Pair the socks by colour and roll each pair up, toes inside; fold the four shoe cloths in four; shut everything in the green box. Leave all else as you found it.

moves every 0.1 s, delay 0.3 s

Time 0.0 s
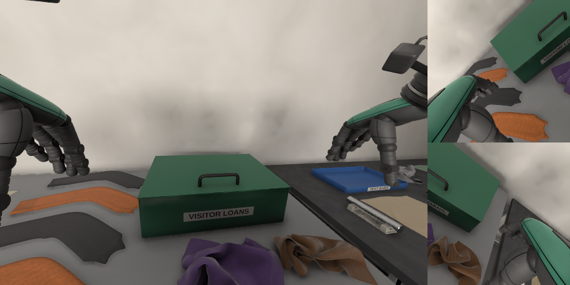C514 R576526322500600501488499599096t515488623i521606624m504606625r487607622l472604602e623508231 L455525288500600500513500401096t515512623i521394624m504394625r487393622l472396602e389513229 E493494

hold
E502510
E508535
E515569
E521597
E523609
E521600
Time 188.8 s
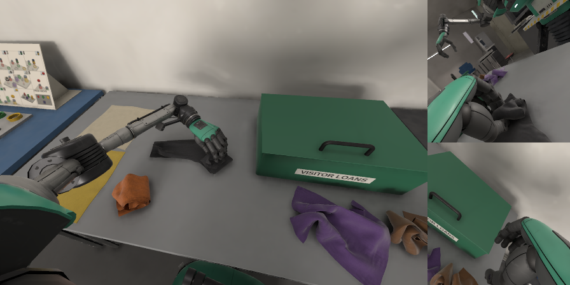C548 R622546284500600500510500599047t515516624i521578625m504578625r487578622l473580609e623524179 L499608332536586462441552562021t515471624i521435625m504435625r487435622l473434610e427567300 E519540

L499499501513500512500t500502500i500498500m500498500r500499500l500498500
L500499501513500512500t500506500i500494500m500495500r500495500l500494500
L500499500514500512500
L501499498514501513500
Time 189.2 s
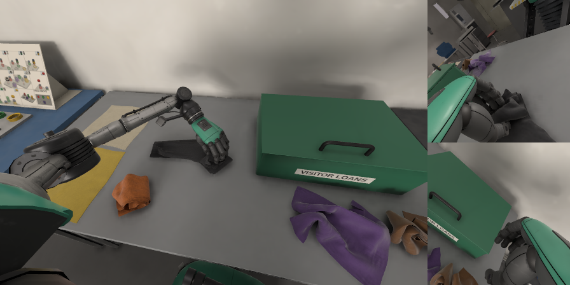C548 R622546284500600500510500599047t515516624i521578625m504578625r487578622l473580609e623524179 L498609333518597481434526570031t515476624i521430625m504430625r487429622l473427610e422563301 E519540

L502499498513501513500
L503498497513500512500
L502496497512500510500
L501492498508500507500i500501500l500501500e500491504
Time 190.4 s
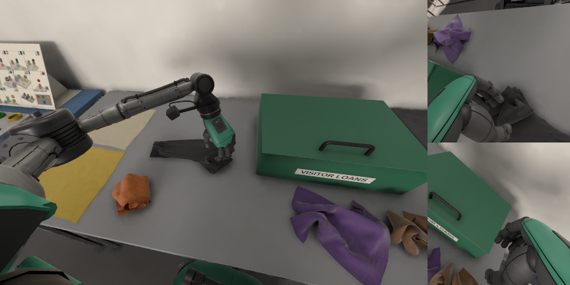C548 R622546284500600500510500599047t515516624i521578625m504578625r487578622l473580609e623524179 L498600333481596521434472570038t515480624i521427625m504426625r487427622l472424610e421553305 E519540

L514501485503500503500i500499500r500499500l500499500
L513501485503500503500
L512501486503500502500
L508501492502500501500
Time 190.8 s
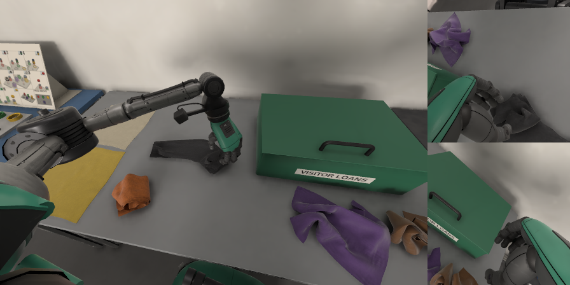C548 R622546284500600500510500599047t515516624i521578625m504578625r487578622l473580609e623524179 L503599328476594525436465568039t515480624i521427625m504426625r487426622l472424610e424553306 E519540

L503500497
hold
hold
L499506501
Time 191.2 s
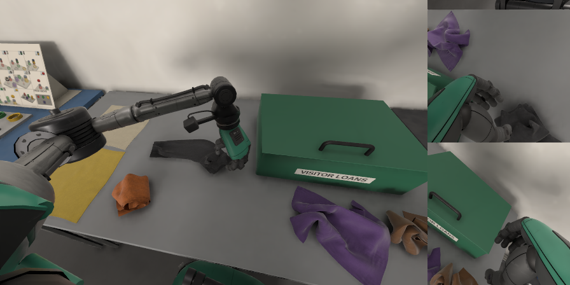C548 R622546284500600500510500599047t515516624i521578625m504578625r487578622l473580609e623524179 L507600324473592528437461567040t515481624i521426625m504426625r487425622l472423610e427554307 E519540

L498512502t500501500i500499500m500499500r500499500
L498515502501500501500
L498515501m500499500l500499500
L498514501
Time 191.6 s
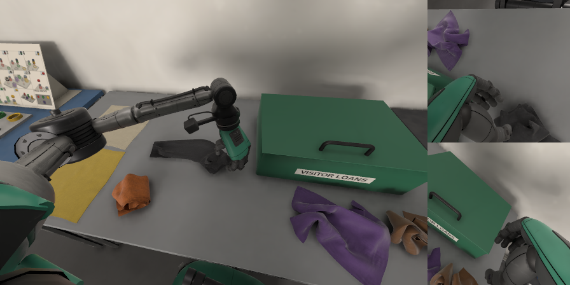C548 R622546284500600500510500599047t515516624i521578625m504578625r487578622l473580609e623524179 L507601324473592528437461567040t515481624i521426625m504426625r487425622l472423610e427554307 E519540

L498513502t500499500r500501500l500500499
L498510502497501498500i500501500m500501500
L499506501494500495500i500502500m500502500r500502500l500501500
L498503501493500493500t500495500i500503500r500505500l500505500
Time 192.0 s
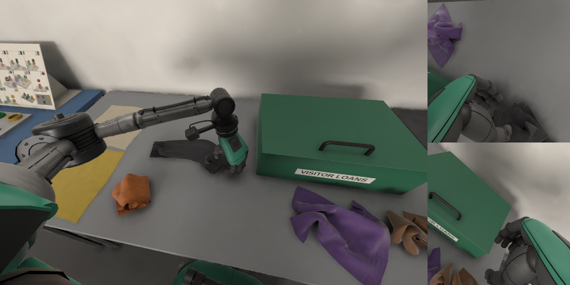C548 R622546284500600500510500599047t515516624i521578625m504578625r487578622l473580609e623524179 L505608325473592529437460567041t515481624i521425625m504425625r487424622l472422609e427557306 E519540

L498503502493500493500t500498500i500502500m500502500r500502500l500502500e492500497
L498503502493500493500t500495500i500503500r500505500l500505500
L498503501493500493500t500499500m500502500r500501500l500501500
L498503502497500497500t500497500m500501500r500504500l500505500
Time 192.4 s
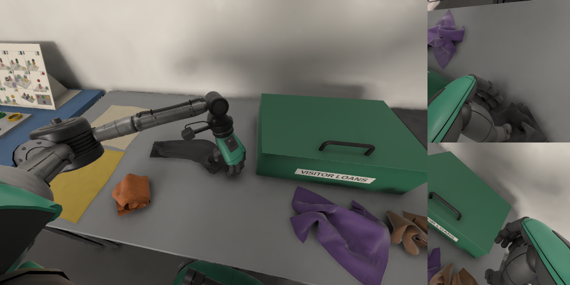C548 R622546284500600500510500599047t515516624i521578625m504578625r487578622l473580609e623524179 L505610325480596521435471570037t515479624i521427625m504426625r487428622l472426609e425558305 E519540

L498502502501500501500t501491498i500504499m500503499r500504500
L498502502503500503500t501485497i500507499m500504499l500504500
L498502502503500503500t501486497i500507499m500504499
L498501501503500503500t501487497i500507499m500504500r500502500l500502500
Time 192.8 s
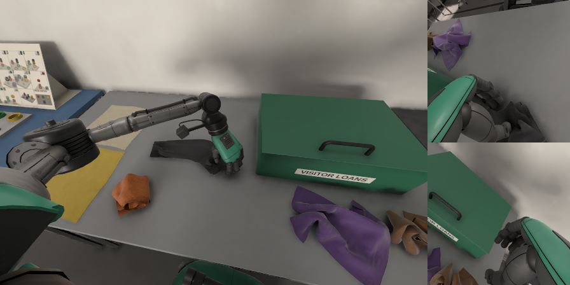C548 R622546284500600500511500599047t515516624i521578625m504578625r487578622l473580609e623524179 L505611326486598515433479571030t515475624i521430625m504429625r487432622l472430609e423558304 E519540

L498500501503500503500t501493498m500504500r500503500l500503500
L499500501503500503500t501490497i499507498m500505499r500504500l500504500
L499501501503500503500t501491497m500505499
L499500501500500501500i500506499r500503500l500503500
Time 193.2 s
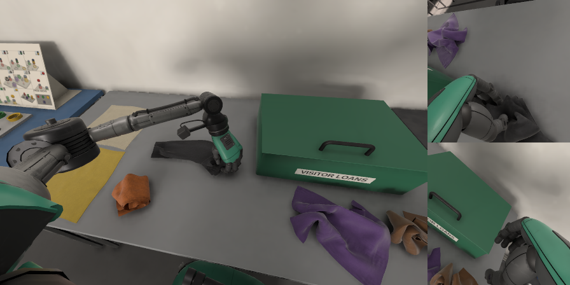C548 R622546284500600500510500599047t515516624i521578625m504578625r487578622l473580609e623524179 L504611326482597519434474570013t516463622i521437624m504433624r487435622l472433609e423558304 E519540

L498499501498500498500t501492498m500503500r500503500
L498500502497500497500i500506499l500502500
L498500502497500497500t501492497i500506498m500503499r500503500l501502500
L499499501497500497500t501491497i499508498m500504499l501503500
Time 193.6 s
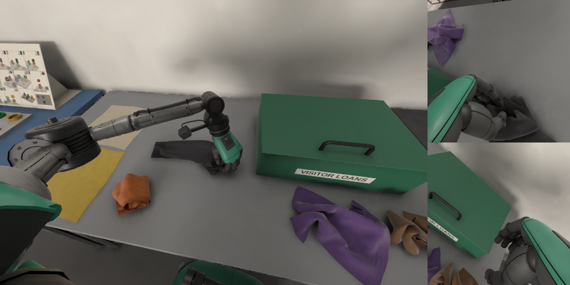C548 R622546284500600500510500599047t515516624i521578625m504578625r487578622l473580609e623524179 L503611327481596520434472570005t516459621i521440624m504438624r487439622l472437609e423557304 E519540

L499499501497500498500
L499500501r500502500
Lt501490496i500508497m500504499r500502500l500501500
L500500500500500499500r500502500l500501500
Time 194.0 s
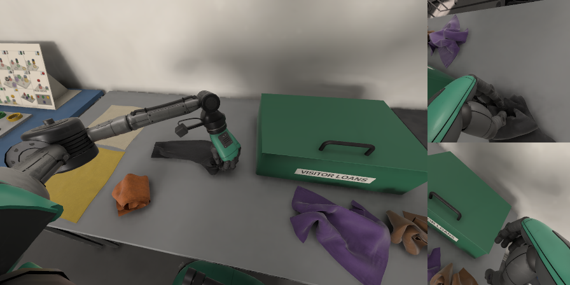C548 R622546284500600500510500599047t515516624i521578625m504578625r487578622l473580609e623524179 L503611327485597517433477571003t516458621i521440624m504439624r487441622l473440609e423557304 E519540

Li500509497r500502499
Ll500501500
hold
Lt501489496m501504499
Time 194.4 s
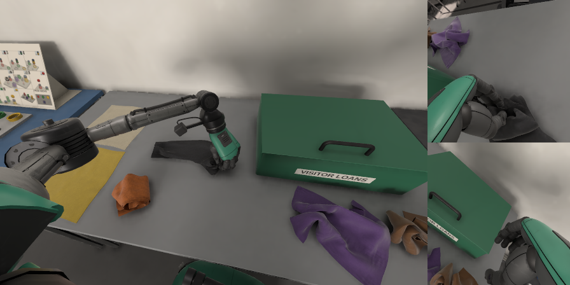C548 R622546284500600500510500599047t515516624i521578625m504578625r487578622l473580609e623524179 L503611328486598515433479571003t516458621i521441624m504440624r487443622l473441609e422558304 E519540

hold
Lr500501500l500501500
hold
L499500500i500509497
L498497502496500496500
L497493504491500492500r500501500
L496492505489500490500m500504498
L495492505489499490500i499509497
L494493505489499490500
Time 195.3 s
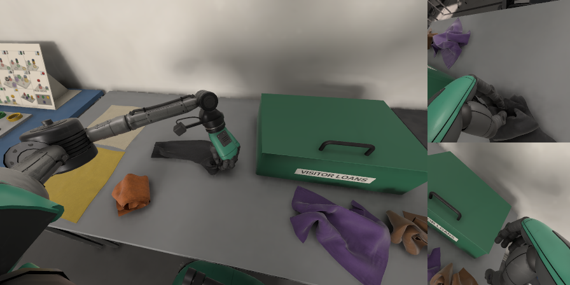C548 R622546284500600500510500599047t515516624i521578625m504578625r487578622l473580609e623524179 L503610328488598513433482572002t517458622i521441625m505441625r487444622l473443609e422558303 E519540

L494493506489500490500
L494494507489500490500t501489496m500504499
L494495507489500490500
L493496507490500491500r500501500l500501500
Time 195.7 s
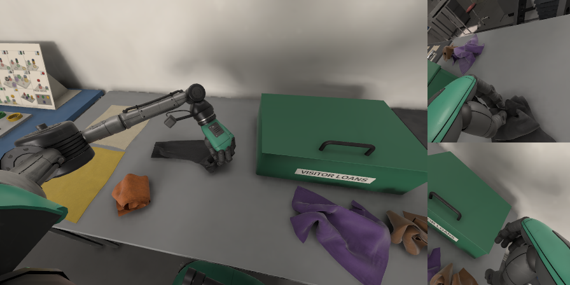C548 R622546284500600500510500599047t515516624i521578625m504578625r487578622l473580609e623524179 L501607329503600497431504573001t516458622i521441625m505441624r487444622l473443609e420559302 E519540

L492498507489500491500t501488496i499510497
L492498508489500490500
L493500508489500490500m500505498r500501500l500501500
L493501508490500491500t501488495i500511496r500502500
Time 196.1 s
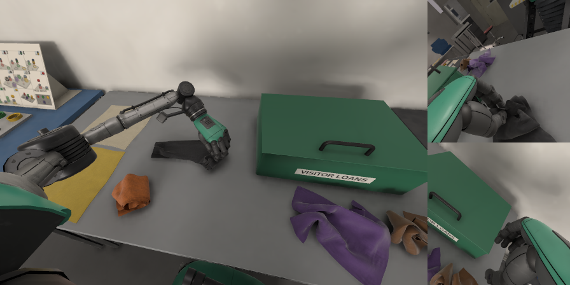C548 R622546284500600500510500599047t515516624i521578625m504578625r487578622l473580609e623524179 L499604332518597481434526570001t516457622i521441625m504441625r487445622l473443609e420561301 E519540

L493502507490500491500i500512496m500506498l500501500
L492503507489500490500l500501500
L493505507489500490500
L494506508489500491500t501487495l500501500
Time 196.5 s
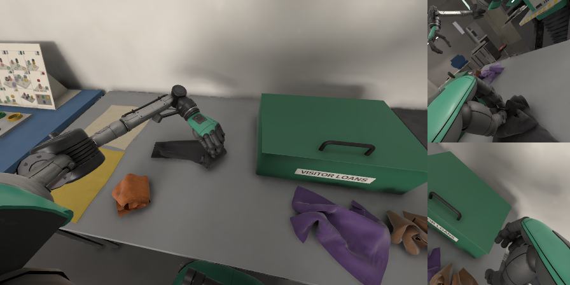C548 R622546284500600500510500599047t515516624i521578625m504578625r487578622l473580609e623524179 L496604335534587465440549564000t516457622i521441625m504442625r487446622l473444609e425565301 E519540

L495506507490500492500
L497504503494500495500r500501500
Li499512496
Lm500506498
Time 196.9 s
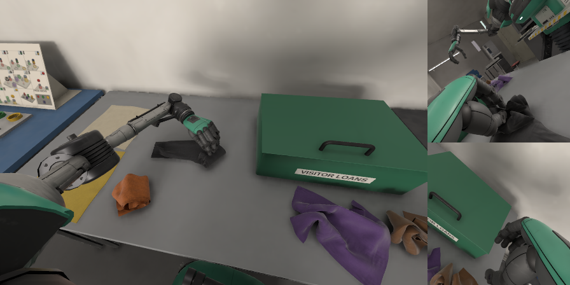C548 R622546284500600500511500599047t515516624i521578625m504578625r487578622l473580609e623524179 L493606338546574451449567554000t517457622i522441626m504442625r487447622l472445609e435567303 E519540

hold
Ll500501500
L499500501t501486494i499513495r500501500
L498500502502500502500
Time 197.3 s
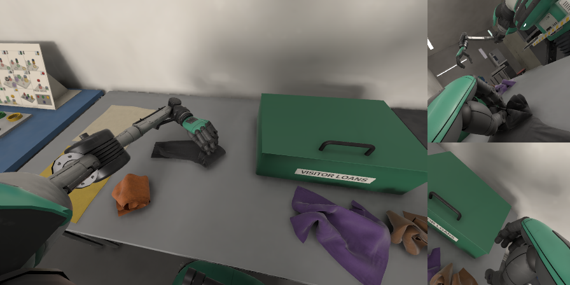C548 R622546284500600500510500599047t515516624i521578625m504578625r487578622l473580609e623524179 L493606338548571449451570551000t517457622i522442626m504443625r487448622l472446609e436567304 E519540

L497500503504500503500
L496500504505500504500
L496501505505500505500e494492503
L497500504506500506500t500491497i499509497m501503498r500498500l500498500e491492502
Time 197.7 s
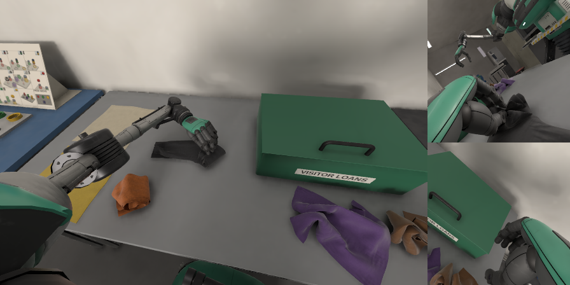C548 R622546284500600500510500599047t515516624i521578625m504578625r487578622l473580609e623524179 L492606339546574451449568553000t517457622i522442626m504443625r487449622l472447609e435566304 E519540

L498500502508500507500t499501500i499503498m500500499r500494500l500494500
L499501500510500509500t498511502i499496500m500495500r500489500l500491500
L498501500512500510500t498509502i499499500m500498500r501493500l500494500
L498501501513500511500t499514501i500493500m500493500r501492500l500492500
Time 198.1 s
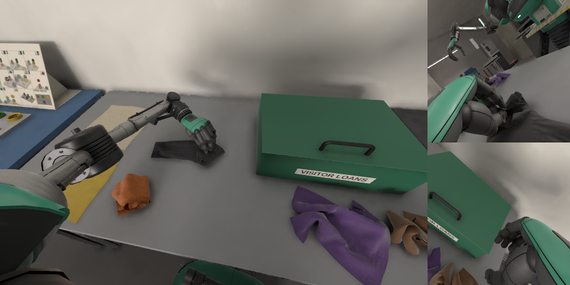C548 R622546284500600500510500599047t515516624i521578625m504578625r487578622l473580609e623524179 L491607340541580457445559558000t517457623i522442626m504443625r487448622l472446609e433564304 E519540

L499501501514500512500t500504500i500498500m500498500r500498500l500497500
L499501501514500513500t500507500i500493500m500494500r500493500l500493500
L499500501514500513500t500501500i500498500m500498500r500498500l500497500
L499500501513500512500t500506500i500493500m500493500r500493500l500493500
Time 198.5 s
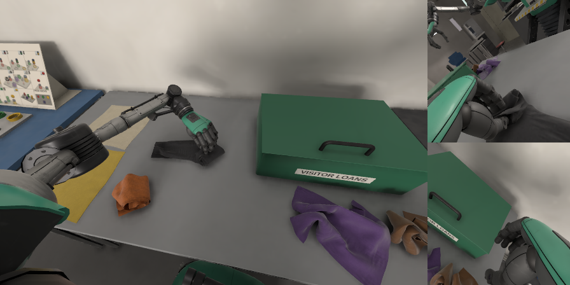C548 R622546284500600500510500599047t515516624i521578625m504578625r487578622l473580609e623524179 L490608341527592472437538567017t515469624i521438625m504437625r488437622l472436609e426562303 E519540

L500500501513500512500t500502500i500497500m500497500r500498500l500498500
L500500500513500512500t500506500i500492500m500492500r500494500l500494500
L499500500513501512500t500502500i500496500m500496500r500498500l500498500e494490501
L500499500513501511500t500506500i500492499m500492500r500494500l500494500
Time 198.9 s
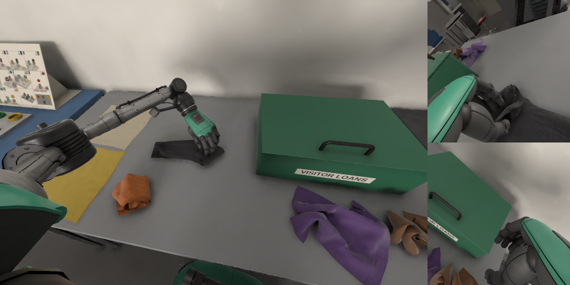C548 R622546284500600500510500599047t515516624i521578625m504578625r487578622l473580609e623524179 L489609342508599492432512572027t515474624i521432625m504432625r488432622l472430609e421558303 E519540

L500498500511500510500
L500494500508500508500i500495500m500495500
L501489499505500505500
L501486499503500504500i500500501m501499500
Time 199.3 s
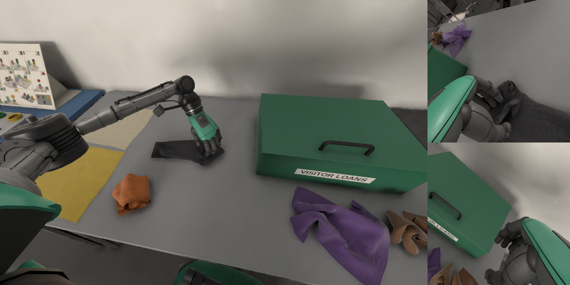C548 R622546284500600500510500599047t515516624i521578625m504578625r487578622l473580609e623524179 L488608343489599513432483572041t515479624i521424625m504424625r488426622l472424609e418554303 E519540

L502484498503500503500t501494499i500502500r500502500l500502500
L502484498503500503500t501486498i500506500m500503500
L503485497503500503500t502480496i500510499m500506500
L508491492504500503500t500506501i500501500m499503500r500498500l500498500
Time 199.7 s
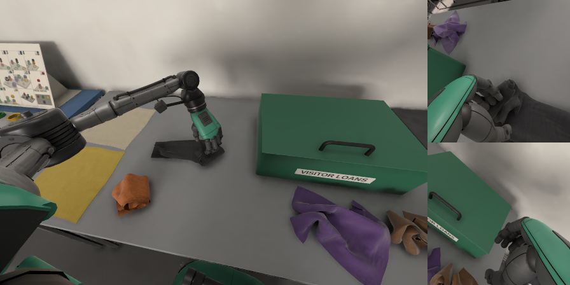C548 R622546284500600500510500599047t515516624i521578625m504578625r487578622l473580609e623524179 L489602343482597519434474570043t515480624i521422625m505421625r488425622l472423609e418552304 E519540

L513496486505500504500t499514502l500497500
L515499483505500505500
L516500483505500505500t500506500
L516500483504500504500t500502500i500499500m500499500r500499500l501499500
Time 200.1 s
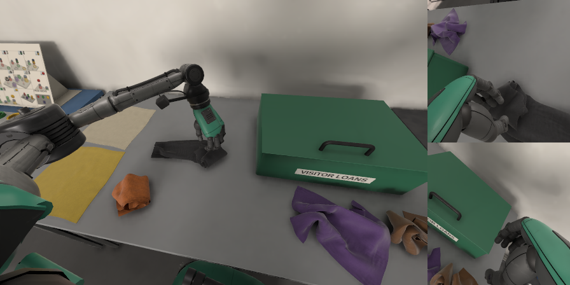C548 R622546284500600500510500599047t515516624i521578625m504578625r487578622l473580609e623524179 L491598341478595524435468569029t516471623i521428625m504426625r488426622l472424609e419550304 E519540

L514500484504500504500t500501500i500499500e509498505
L508500490l500499500
L503499497
hold
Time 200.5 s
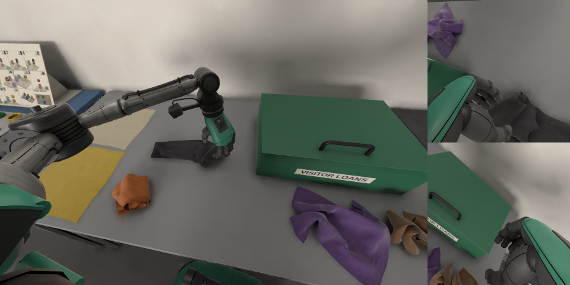C548 R622546284500600500510500599047t515516624i521578625m504578625r487578622l473580609e623524179 L497598334472591530438459566042t515482624i521425625m504425625r488424622l472422609e422551306 E519540

L500500500
Lt500502500i500498500m500498500r500498500l500499500
L498502502497500497500
L495503504493500493500t500503500i500498500m500497500r500497500l500498500
L493503505491500491500i500498500l500498500
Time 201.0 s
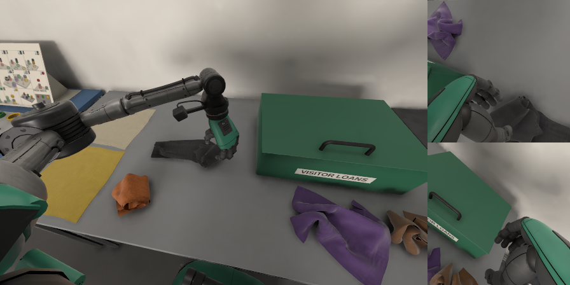C548 R622546284500600500510500599047t515516624i521578625m504578625r487578622l473580609e623524179 L499598332470590531438457566043t515482624i521424625m504424625r488424622l472421609e423550307 E519540

L493503505491500492500t500502500i500497500m500498500r500498500l500497500
L494504505491500492500t500502500i500498500r500498500
L494504505491500492500t500502500i500498500m500498500r500498500l500498500
L493504505492500492500t500502500i500498500m500498500r500498500l500498500
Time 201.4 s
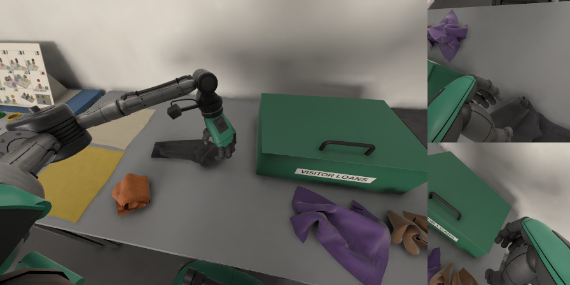C548 R622546284500600500510500599047t515516624i521578625m504578625r487578622l473580609e623524179 L497599333479595522435470570049t515485624i521421625m504421625r487421622l472419609e420551305 E519540

L493504505492500492500t500502500i500498500m500497500r500498500l500498500
L494504505491500492500t500502500i500498500r500498500l500498500
L495505505491500493500
L497506503495500495500
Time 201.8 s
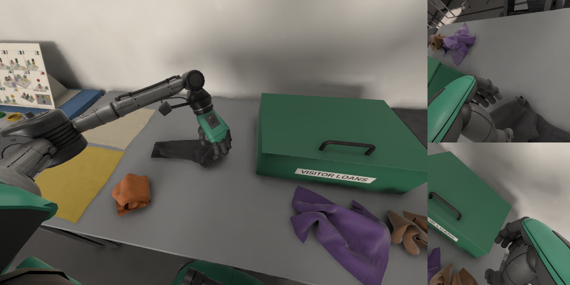C548 R622546284500600500510500599047t515516624i521578625m504578625r487578622l473580609e623524179 L495601335490599511432485572053t515487624i521419625m504419625r487419622l472416609e418553303 E519540

L499508501
L499509500
L499509500l501501500
L500508500
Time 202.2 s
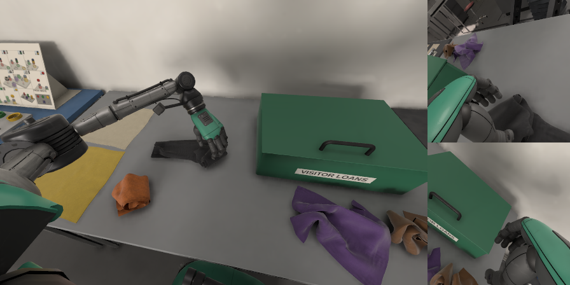C548 R622546284500600500510500599047t515516624i521578625m504578625r487578622l473580609e623524179 L493603336501600500432500573056t515489624i521417625m504417625r487417622l472414609e418555302 E519540

L500508500
L500508500499500500500
L499508500
L499505500
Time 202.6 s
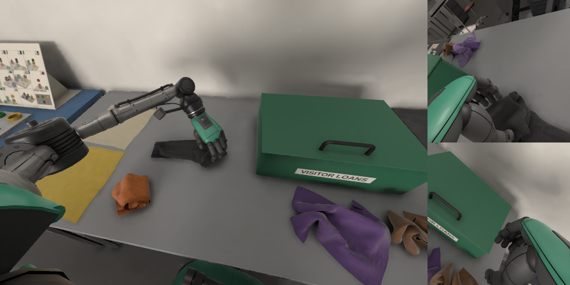C548 R622546284500600500510500599047t515516624i521578625m504578625r487578622l473580609e623524179 L493607336501600500432500573057t515489624i521417625m504417625r487417622l473415609e418557302 E519540

hold
L500500500
Lt501499500i500501500r500505500l500504500
Lt501491499i500505500m501502500r500506500l500505500
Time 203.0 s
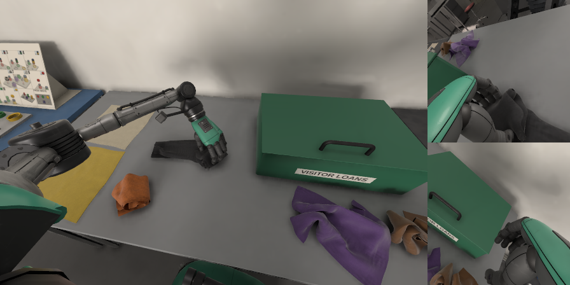C548 R622546284500600500510500599047t515516624i521578625m504578625r487578622l473580609e623524179 L493610336501600499432501573057t515489624i521417625m504417625r487417622l473415609e418558302 E519540

Lt501483498i499509500m501504500
Lt501479497i499511499m500506499r500503500l500503500
L500500499t501482497i500511499m500508499r500504500l500505500
Lt501491499i500508499m500507500r500507500l500507500
Lt500497500m500506500r500508500l500507500
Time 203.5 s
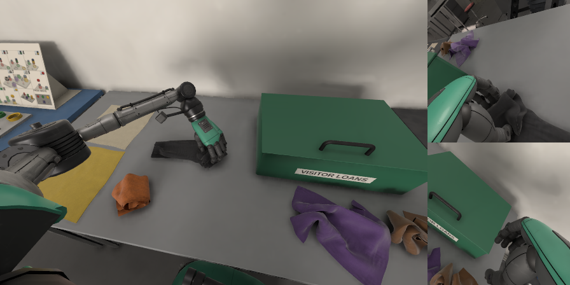C548 R622546284500600500510500599047t515516624i521578625m504578625r487578622l473580609e623524179 L493610336501600499432501573036t516475623i521425625m504421625r487423622l473420609e419558302 E519540

Lt499502501m500504500r500507500l500507500
L501500500t499503501i500501500l500504500
Lt499506502i500499501m500501501r500500499l500499500
Lt499506502i500497501m500498501r500499500l500499500
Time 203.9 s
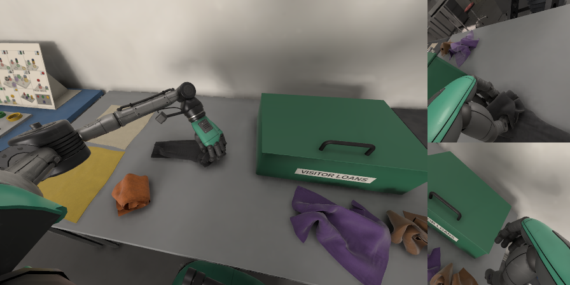C548 R622546284500600500510500599047t515516624i521578625m504578625r487578622l473580609e623524179 L493610336501600499432501573021t516466622i521432624m504428624r487430622l473428609e418558302 E519540

L500499499t500508502i500498501m500501501r500498500l500498500
L500499499501500500500t500502501i500502500m500504500r500501500l500501500
Lt501493498i500504499m500502499r500504500l500504500
Lt501483496i500508498m500503499r500505500
Lt501481495i500509498m500504499l500504500
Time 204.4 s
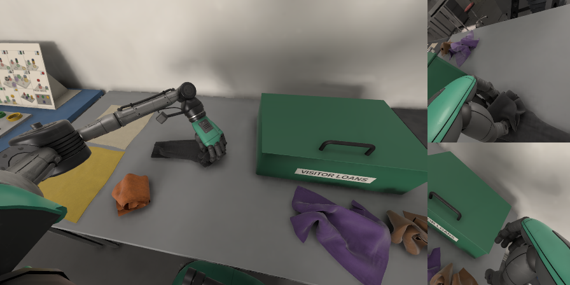C548 R622546284500600500510500599047t515516624i521578625m504578625r487578622l473580609e623524179 L494610336501600499432501573030t515475625i521430625m504429625r487431622l473429609e418558301 E519540

Lt501485495m500504499
Lt501489496i500506498m500504499r500502500l500502500
Li500507498r500503500l500502500
L501500499
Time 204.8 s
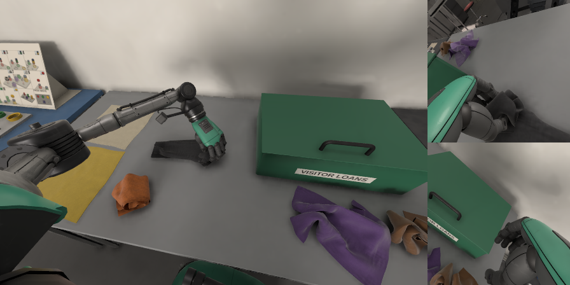C548 R622546284500600500510500599047t515516624i521578625m504578625r487578622l473580609e623524179 L493610336501600500432500573011t516462622i521437624m504434624r487435622l472433609e418558301 E519540

Lt501490497m500503500
Ll500501500
Lt501489496i499508498r500502500
Lm500503499l500502500
Lt501489496
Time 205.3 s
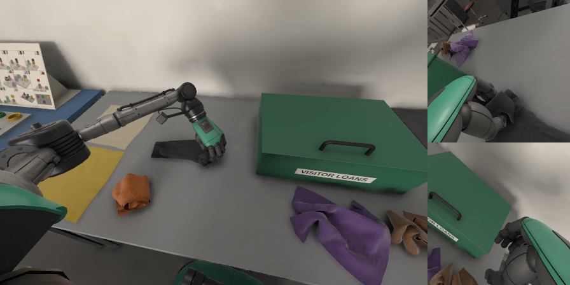C548 R622546284500600500510500599047t515516624i521578625m504578625r487578622l473580609e623524179 L494610336501600500432500573009t516461622i521437624m504436625r487437622l472436609e418558301 E519540

Lt501488496i500509498m500503499
Lm500503499r500502500
hold
Lt501487495i500509497m500504499l500501500
Li500510497r500502499
hold
Ll500501500
L500500499
hold
L500500500
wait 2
L500496500496500496500
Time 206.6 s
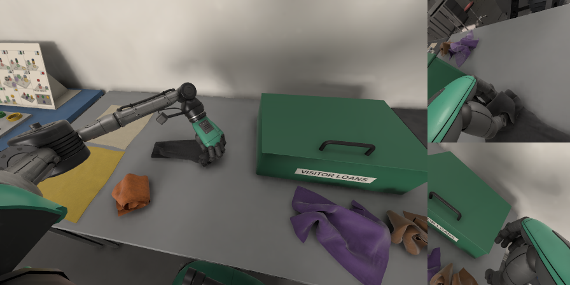C548 R622546284500600500510500599047t515516624i521578625m504578625r487578622l473580609e623524179 L494610336501600500432500573008t516461623i521438625m504437624r487440622l472439609e418558301 E519540

L500493500491500492500
L500492500489500491500m500504499
L499492500489500490500e503501500
L499492501489499490500
L499491501489499490500
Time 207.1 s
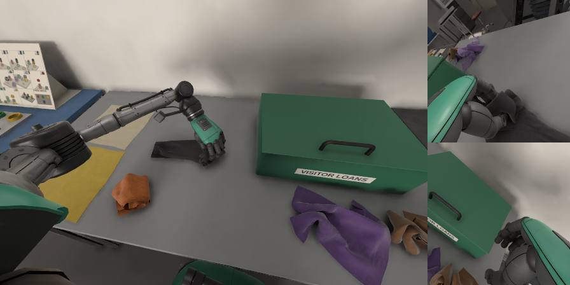C548 R622546284500600500510500599047t515516624i521578625m504578625r487578622l473580609e623524179 L494607335510599490432514572008t516461622i521438625m504437624r487440622l472439609e419559301 E519540

L499492501489500490500r500502500
L498492502489500490500t501487495
L498493502489500490500
L498493503490500491500
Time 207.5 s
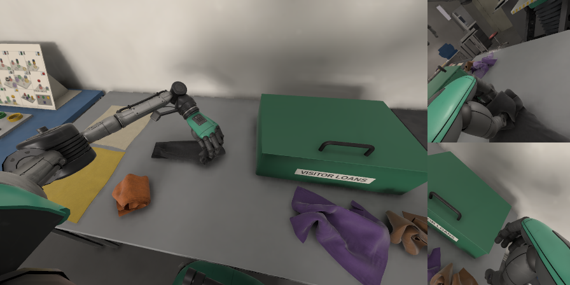C548 R622546284500600500510500599047t515516624i521578625m504578625r487578622l473580609e623524179 L494604335523594476435533569008t516460622i521437625m504437625r487440622l472439609e420560301 E519540

L496497504493498493500
L494501505495495495500
L493504505496493496500
L493505506497493496500t501487495
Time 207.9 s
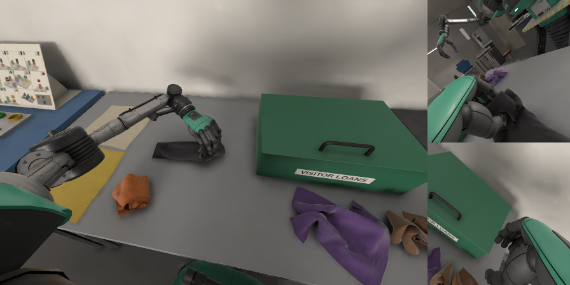C548 R622546284500600500510500599047t515516624i521578625m504578625r487578622l473580609e623524179 L494601336536585462441552562008t516460622i521437625m504437625r487441622l472439609e424562302 E519540

L493505506497493496500
L494506505496493496500
L495506504496493495500
L495507504497494495500
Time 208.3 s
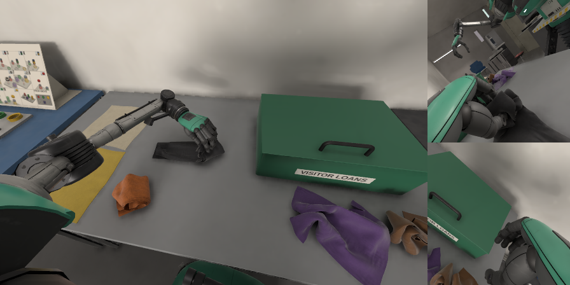C548 R622546284500600500510500599047t515516624i521578625m504578625r487578622l473580609e623524179 L491603339546580462439560552008t516460622i521437625m504437625r487441622l472439609e422565300 E519540

L494507504497494496500
L495507503497494497500
L497505502498496498500
L499501500499498499500
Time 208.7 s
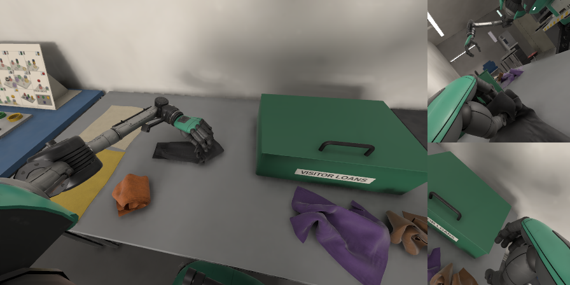C548 R622546284500600500510500599047t515516624i521578625m504578625r487578622l473580609e623524179 L489605341554575462439566544008t516460622i521437625m504437625r487441622l472439609e422567298 E519540

hold
hold
hold
hold
